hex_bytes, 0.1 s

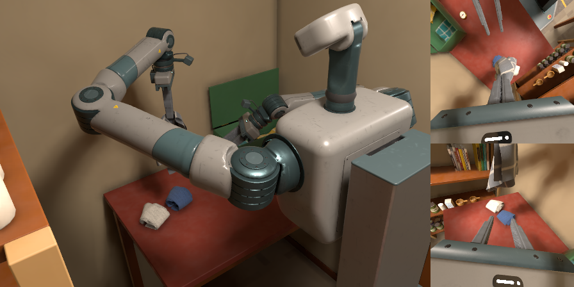R -38 722 1189, -79 61 -3, -4 0 100, 49. L -196 553 1172, -2 100 6, -2 6 -100, 2. Base. Camera 980, -4 50 86, 100 7 0

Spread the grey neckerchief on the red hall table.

82A8107F680781F7F29E28057FA8017FB7F9780F47800800800
